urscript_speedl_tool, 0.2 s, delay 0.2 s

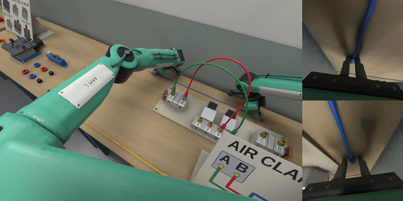R 529 607 362, 53 77 -34, 54 0 84, 32. L 17 607 687, -55 76 35, -54 0 -84, 15. Base. Camera 623, 0 80 60, 100 0 0

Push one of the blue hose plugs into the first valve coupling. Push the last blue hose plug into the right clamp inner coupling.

speedl(in_tool([-0.012, -0.003, -0.009, 0.03, 0.05, -0.03]), a=5) # right
rq_move(255) # right
speedl(in_tool([-0.007, -0.001, -0.019, -0.02, 0.02, -0.05]), a=5) # left
rq_move(254) # left
set_base([0.000, 0.000, 0.00])
